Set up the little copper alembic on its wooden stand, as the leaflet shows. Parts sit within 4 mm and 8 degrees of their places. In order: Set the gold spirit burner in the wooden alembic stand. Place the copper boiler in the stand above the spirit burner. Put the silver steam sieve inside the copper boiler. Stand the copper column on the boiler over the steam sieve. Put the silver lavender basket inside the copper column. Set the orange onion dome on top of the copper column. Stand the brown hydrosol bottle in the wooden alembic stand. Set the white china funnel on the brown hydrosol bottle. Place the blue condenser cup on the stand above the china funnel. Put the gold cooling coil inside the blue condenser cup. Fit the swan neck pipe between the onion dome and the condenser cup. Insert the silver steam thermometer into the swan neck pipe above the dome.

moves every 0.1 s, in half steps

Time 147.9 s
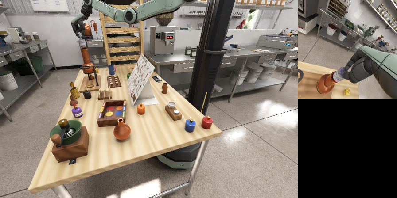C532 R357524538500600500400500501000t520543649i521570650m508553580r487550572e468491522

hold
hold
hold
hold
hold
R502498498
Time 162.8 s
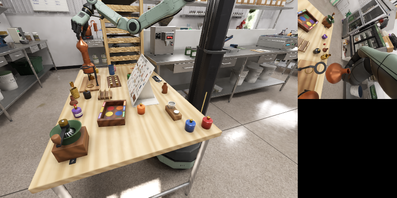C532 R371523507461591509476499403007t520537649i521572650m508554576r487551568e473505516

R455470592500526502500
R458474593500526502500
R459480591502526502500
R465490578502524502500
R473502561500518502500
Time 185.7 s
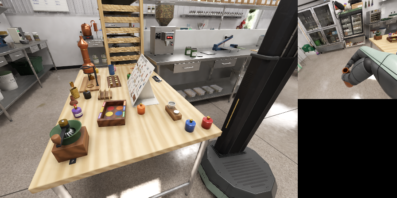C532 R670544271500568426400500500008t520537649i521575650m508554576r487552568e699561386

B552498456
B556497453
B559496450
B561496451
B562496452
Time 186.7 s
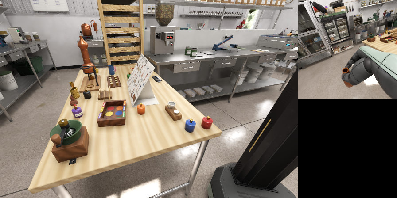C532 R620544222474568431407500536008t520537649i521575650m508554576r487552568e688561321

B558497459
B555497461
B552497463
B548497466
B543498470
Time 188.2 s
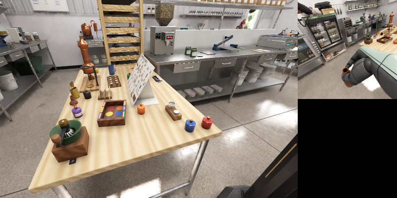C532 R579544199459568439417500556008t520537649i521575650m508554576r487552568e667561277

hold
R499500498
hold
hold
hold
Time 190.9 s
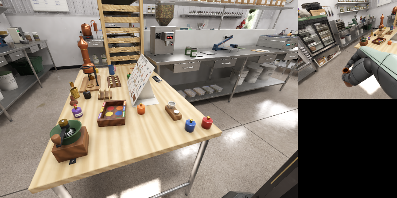C532 R556544204450568447427500569008t519537649i521575650m508554576r487552568e657561269

B530500465
B523500471
B514501484
R504496501 B506501496
B502501499
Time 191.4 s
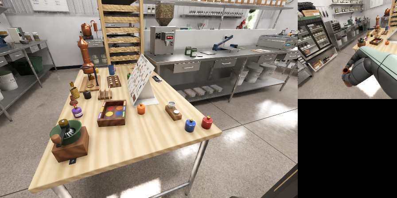C532 R545544206446568450433500574008t519537649i521575650m508554576r487552568e648561261

B504501496
B509501493
B514501492
B518501493
B521501492
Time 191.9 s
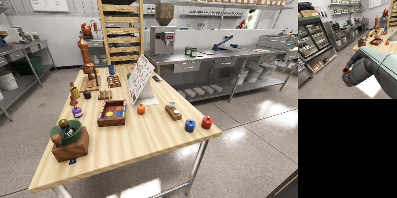C532 R539544204444568452435500576008t519537649i521575650m508554576r487552568e644561257

B524501490
Rt502510497 B528501488
B532501486
B535500484
B538500481
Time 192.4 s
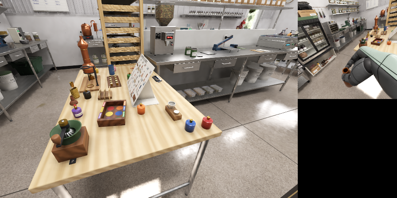C532 R524544197442568455439500579008t519537648i521575650m508554576r487552568e633561246

B541500481
R500500500 B543500480
B546500478
R498500501 B549500477
B552500476
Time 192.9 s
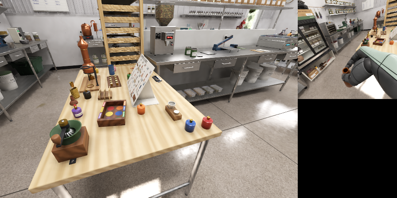C532 R501544189439568459445500583008t519537648i521575650m508554576r487552568e614561230

B554499474
B556499473
B558499474
R500500500 B560499474
B562499472
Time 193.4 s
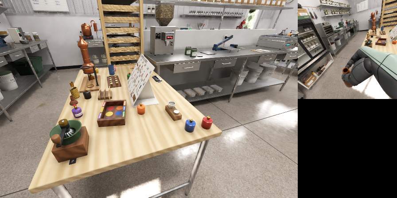C532 R472544182435568466453500588008t519537648i521575650m508554576r487552568e588561212

B563499472
B564498471
B565498470
B566498471
B567498472
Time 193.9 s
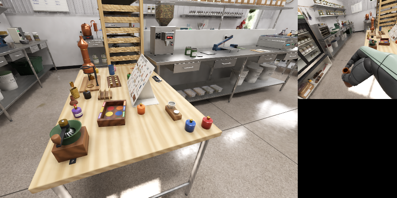C532 R437544178431568473464500593008t519537648i521575650m508554576r487552568e557561194

B567498471
B567498471
B567498471
B567498471
B566498472
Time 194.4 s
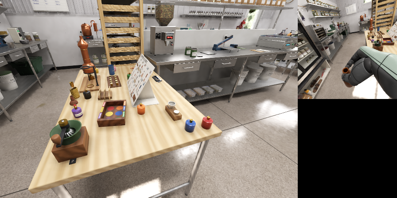C532 R402544177429568481475500597008t519537648i521575650m508554576r487552568e522561180

B565498472
B564498472
B564498473
B562499474
B560499475
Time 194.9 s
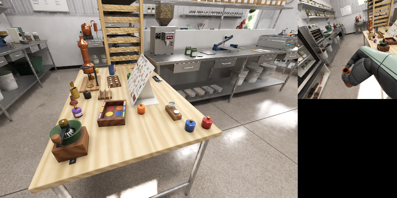C532 R369544180427568489485500599008t519537648i521575650m508554576r487552568e488561169

B559498473
Rt503510498 B557498474
B555499477
B553499479
B550499478
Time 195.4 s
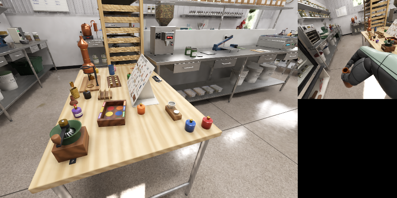C532 R340544186427568496494500600009t521536649i521575650m508554576r487552568e457561164

B547499479
B545499480
B542499482
B539499484
Rt500510497 B536499485
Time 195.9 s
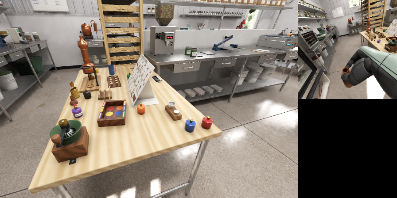C532 R318544192426568501502500600009t521536649i521575650m508554576r487552568e433561161

R501498498 B532499486
B529499488
B526499490
B522500492
B518500493
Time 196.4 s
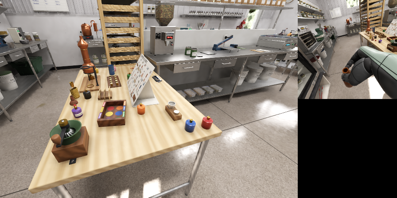C532 R305544196427568504506500600008t520536648i521575650m508554576r487552568e418561161

B515500493
B511500493
B507500496
B504500497
hold
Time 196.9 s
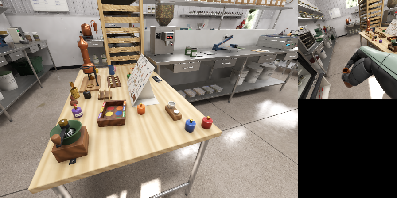C532 R301544197427568505507500600008t520537648i521575650m508554576r487552568e412561161

hold
hold
B501500499
B503500497
B507500494
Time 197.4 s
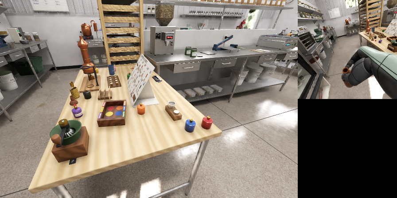C532 R301544198427568506508500600008t520537648i521575650m508554576r487552568e412561161

B510500490
B513500487
B516500484
B520500480
R499500502 B523500477
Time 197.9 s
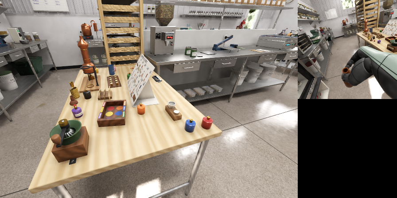C532 R295544207427568510514500599008t520537648i521575650m508554576r487552568e404561162

B526499474
B529499471
B532499469
B534499466
R500500500 B537499462
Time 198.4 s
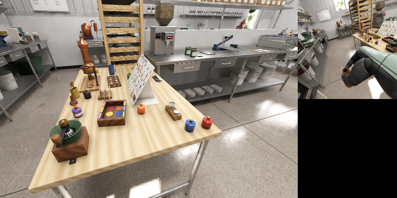C532 R284544224429568519526500597008t520537648i521575650m508554576r487552568e387561166

B540499460
B543498457
B545498454
R499500502 B548498452
B550498451
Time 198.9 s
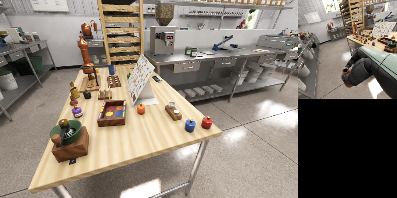C532 R272544251433568531543500590008t520537648i521575650m508554576r487552568e365561175

B552497447
B554497445
B556497445
B557497443
B559496440
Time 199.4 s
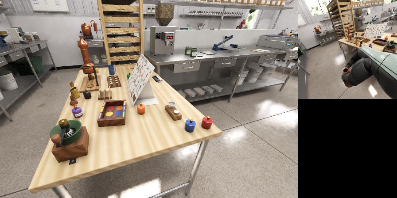C532 R264544286442568545561500579008t520537648i521575650m508554576r487552568e339561192

B561496439
B562496439
B563496438
B564496437
B565496435
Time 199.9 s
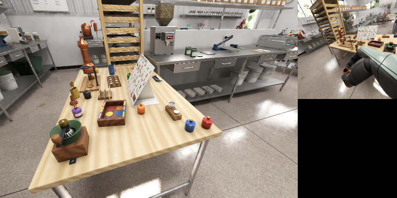C532 R265544327455568558579500562008t520537648i521575650m508554576r487552568e314561217

R502500501 B566496434
B567495434
B567495433
B567495434
B567495435
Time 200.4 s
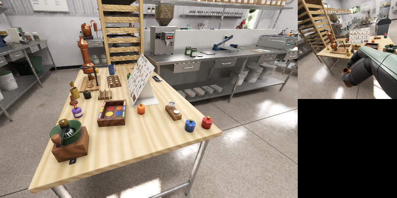C532 R277544369471568568592500539008t520537648i521575650m508554576r487552568e296561249

B567495434
B566495434
B566495435
B566495437
B565496438
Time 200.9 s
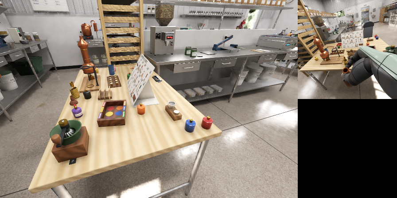C532 R300544406490568573599500513008t520537648i521575650m508554576r487552568e287561286

B564496439
B563496439
B562496440
B561496442
B559497444
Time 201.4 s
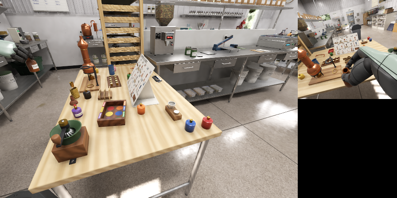C532 R329544434508568573599500489008t520537648i521575650m508554576r487552568e287561322

B557497446
B556497447
B554497449
B552497451
R500500500 B550498453
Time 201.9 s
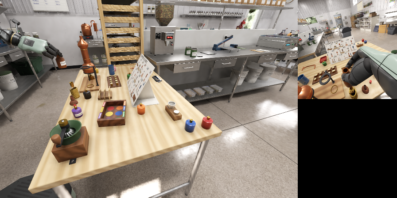C532 R359544453524568570595500468008t520537648i521575650m508554576r487552568e294561352

B547498456
B545498457
B543498459
B540499463
B537499466
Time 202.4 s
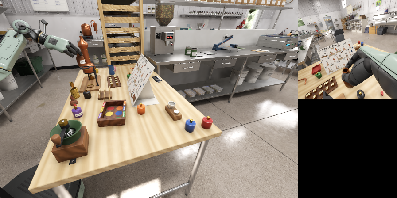C532 R385544463535568565588500452008t520537648i521575650m508554576r487552568e305561375

R498498498 B535499467
B532499469
B529499473
Ri502489497 B526499476
B523500480
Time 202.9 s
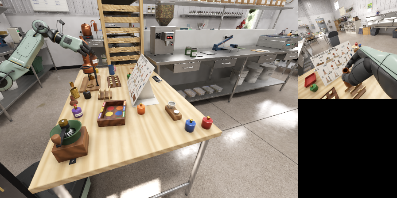C532 R405544466542568560582500442008t520536648i521575650m508554576r487552568e315561389

R498498500 B520500483
B517500484
B514500485
B511500488
B508500491
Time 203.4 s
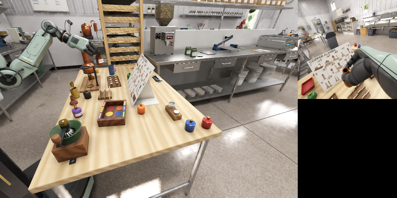C532 R413544468545568558579500438008t520536648i521575650m508554576r487552568e320561397

B504500495
hold
hold
hold
hold
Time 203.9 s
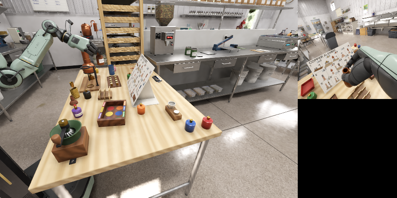C532 R414544468546568558578500438008t520536648i521575650m508554576r487552568e321561397

R500500502
hold
hold
hold
R500506500
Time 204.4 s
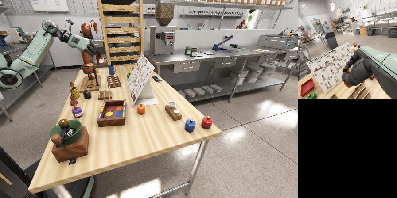C532 R414544468546568558578500438008t520536648i521575650m508554576r487552568e321561398

R500518500e500518500
R500532500e502536502
R500542500e500544500
R500552500e496542494
R500548500e496542496
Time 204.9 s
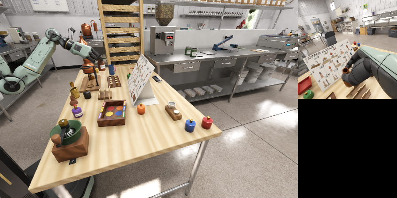C532 R414556468546568558578500438008t520536648i521575650m508554576r487552568e320569397

R500538500e500540500
R500536500e500540502
R500540500e500540500
R500540500e500540500
R500538500e500540500
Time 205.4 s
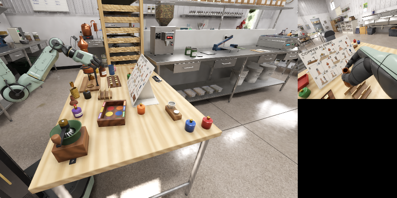C532 R414567468546568558578500438008t520536648i521575650m508554576r487552568e320581396

R498536498e500540502
R498534500e502540502
R500528500e506540508
R500514500e506524506
hold
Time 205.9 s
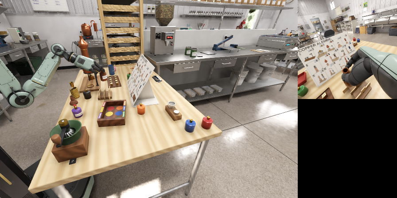C532 R414573468546568558578500438008t520536648i521575650m508554576r487552568e321591398

hold
hold
hold
R494490500
R484482502
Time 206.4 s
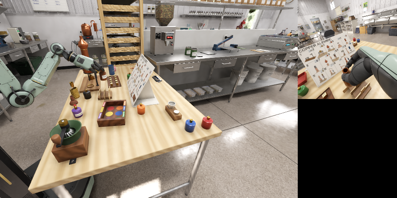C532 R413572468546568558578500438008t520536648i521575650m508554576r487552568e321590398

R462490505500502500500
R440506508
R420522512500504500500
R408530516
R402532514500502502500
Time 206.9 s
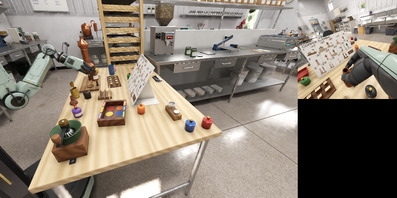C532 R393576471548567556576500435008t520536648i521575650m508554576r487552568e316591392

R400532511500502502500
R400530509
R404530512
R419530528500498502500
R435528548500496502500
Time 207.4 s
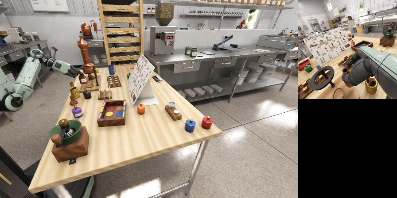C532 R368584476548567556576500435008t520536648i521575650m508554576r487552568e315591386

R451526559
R463526559
R475526535
R484528506
R498530486500500502500
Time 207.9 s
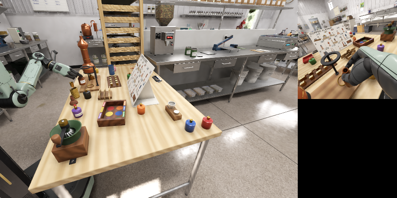C532 R360591485548567556576500435009t520536648i521575650m508554576r487552568e315591393

R510530482500502502500
R514522492
R510514502
R504506504
R502500502
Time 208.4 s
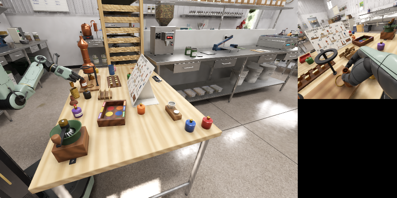C532 R363596484548568556576501435009t520536648i521575650m508554576r487552568e315591390

hold
hold
hold
R504500506
R508500512
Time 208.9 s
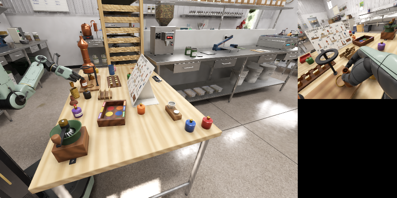C532 R364596485548568556576501435009t520536648i521575650m508554576r487552568e315591390

R514500518
R521500523498500500500
R523500527
R523500527
R519500522498500498500
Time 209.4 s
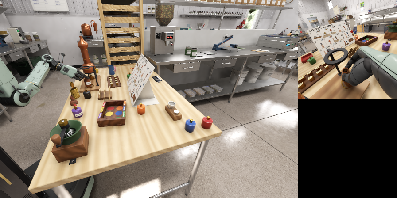C532 R369596492548569555576500435009t520536648i521575650m508554576r487552568e316591397

R514500516
R508504512
R504510506
R502512502
R500508500
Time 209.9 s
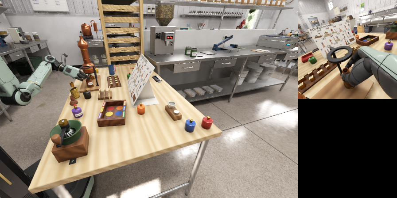C532 R371598494548569555576499435009t520536648i521575650m508554576r487552568e316590399

R500504498
hold
Rt502510498
R500498500
hold
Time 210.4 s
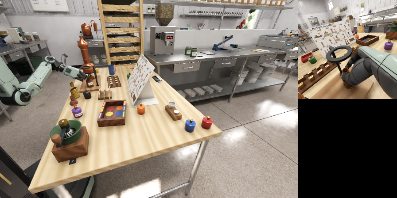C532 R371598494548569555576499435009t520536649i521574650m508554576r487552568e316590399

hold
Rt501508499i501492498
R498498498t500503499i500497499
R494498494t500500499i500501500
R492498490t500499500
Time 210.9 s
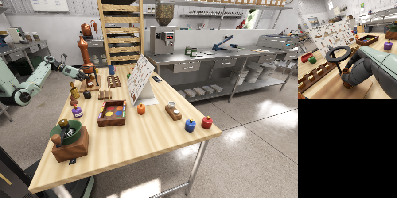C532 R370598493548569555576499435011t520535649i521576650m508554576r487552568e316590398

R492498488t500499500i500501500
R490496488t500499500
R486496484t501497500i500503500
R484496482t500494500i499506500m500499503r500499503
R483494480i499507500m500500505r500499506
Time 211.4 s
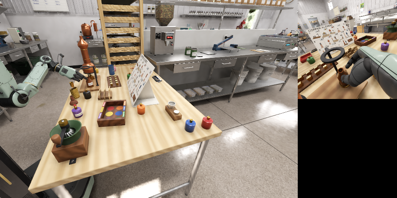C532 R367597489548568555576499435018t520530649i521581650m508553578r487551570e315591395

R481494478m500500507r500499506
R477494477m500500507r500499506
R477494475m500500503r500498505
R483496480m500500503r500498505
R492498488m500500503
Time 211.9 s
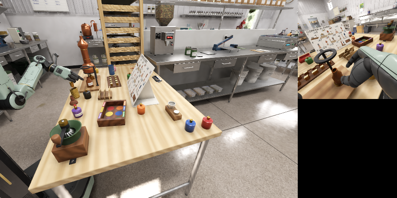C532 R362596483548568555576499435021t520528649i520584650m508553585r487548579e316591389

R496498496
Rm500500503
hold
hold
R516492496t500499500i500501500m500500501
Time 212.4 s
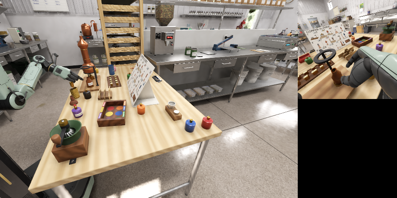C532 R362595482548569555576499435021t520528649i520584650m508553589r487548580e316591389

R534484491498498500500t500495500i499505500
R554474483494496502500t500492500i499508500
R571468474492496500500t500490500i500510500
R583472464490496500500t500489500i500510500
R591480456490498500500t500489500i500511500
